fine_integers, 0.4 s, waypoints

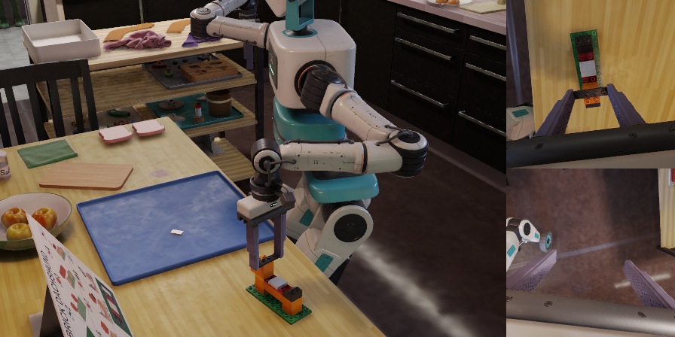R 170 -603 977, 0 0 -100, 0 -100 0, 128. L 221 526 863, 0 0 -100, 82 57 0, 63. Base. Camera 336 1656 1682, -7 -88 -46, -100 9 -2
17002,-60345,97686,-31406,1,-3,12800,22073,52641,86302,14602,27803,24,6280,0,0,0

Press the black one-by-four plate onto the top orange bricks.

17031,-60293,97722,-31414,2,6,12800,22073,52641,86302,14589,27804,-6,7780,5,5,1
